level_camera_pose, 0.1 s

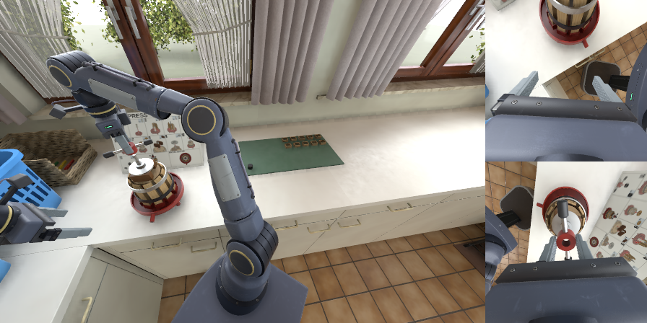R -373 345 401, 0 100 0, -53 0 85, 37. L -477 446 192, 19 91 38, 90 0 -45, 110. Base. Head -59 46. Camera 664, 0 72 69, 100 0 0
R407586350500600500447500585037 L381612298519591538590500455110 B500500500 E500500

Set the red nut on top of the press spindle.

R407588350500600500447500585028
